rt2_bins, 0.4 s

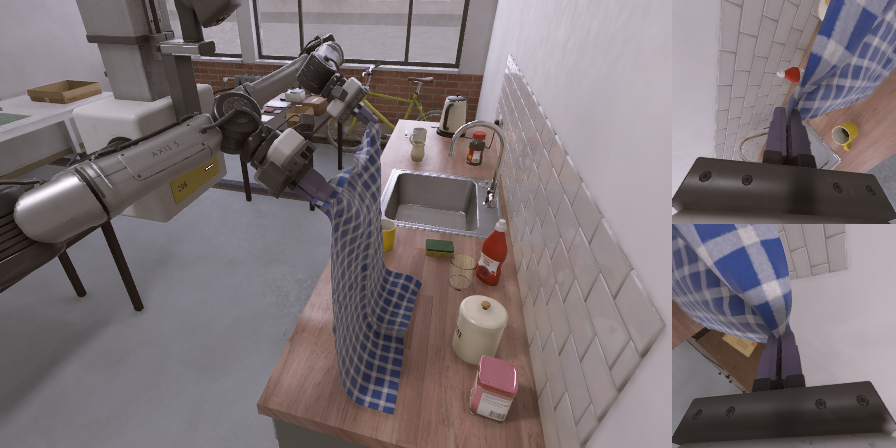R 537 -274 1435, 81 0 -59, 58 -17 80, 2. L 537 118 1435, 80 0 -59, -59 -17 -79, 2. Camera 711 -781 1722, -24 81 -54, 96 28 -1

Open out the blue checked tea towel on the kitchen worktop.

0 67 128 86 128 190 127 249 67 128 86 127 189 128 249
